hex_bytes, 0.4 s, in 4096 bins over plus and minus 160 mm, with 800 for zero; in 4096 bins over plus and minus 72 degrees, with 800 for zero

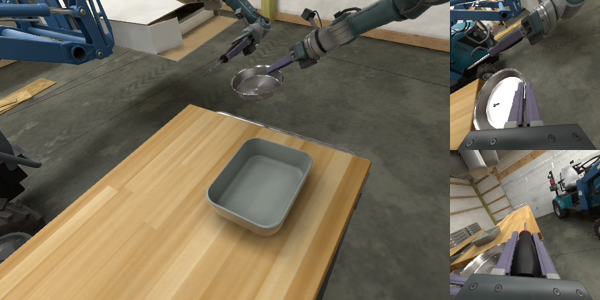R -48 366 783, -55 1 -83, -73 48 49, 30. L 87 401 742, -69 58 44, 69 34 63, 4. Camera 1395, -9 69 72, 99 14 0

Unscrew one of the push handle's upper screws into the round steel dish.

88D90974580C7EC7F0FFF8503449188A57B6785FFF
